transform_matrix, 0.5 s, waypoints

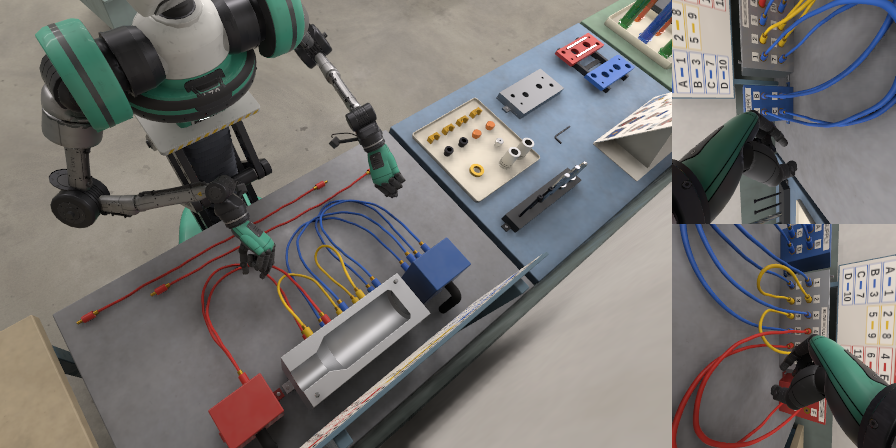R 410 -104 107, 41 -49 -77, 77 64 -1, 14, tips 15 26 125, 15 68 126, 6 43 74, -10 40 66, -21 39 60. L 422 344 117, 40 52 -75, -79 61 0, 14, tips 15 -26 124, 15 -68 126, 6 -43 74, -10 -40 66, -21 -39 60. Base. Camera 752 -238 1068, -31 35 -89, 60 79 10
right matrix: -0.495 0.767 0.408 0.410 0.587 0.641 -0.494 -0.104 -0.641 -0.006 -0.768 0.107; gripper: 0.014; thumb: 0.015 0.026 0.125; index: 0.015 0.068 0.126; middle: 0.006 0.043 0.074; ring: -0.010 0.040 0.066; little: -0.021 0.039 0.060
left matrix: -0.458 -0.794 0.399 0.422 -0.598 0.607 0.523 0.344 -0.657 0.001 -0.754 0.117; gripper: 0.014; thumb: 0.015 -0.026 0.124; index: 0.015 -0.068 0.126; middle: 0.006 -0.043 0.074; ring: -0.010 -0.040 0.066; little: -0.021 -0.039 0.060
base: 0.000 0.000 0.000

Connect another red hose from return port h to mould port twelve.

right matrix: -0.090 0.993 0.071 0.309 0.744 0.114 -0.658 -0.257 -0.662 -0.007 -0.750 0.063; gripper: 0.015; index: 0.015 0.067 0.126; middle: 0.006 0.044 0.073
left matrix: -0.036 -0.999 0.036 0.327 -0.741 0.051 0.669 0.379 -0.670 -0.003 -0.742 0.071
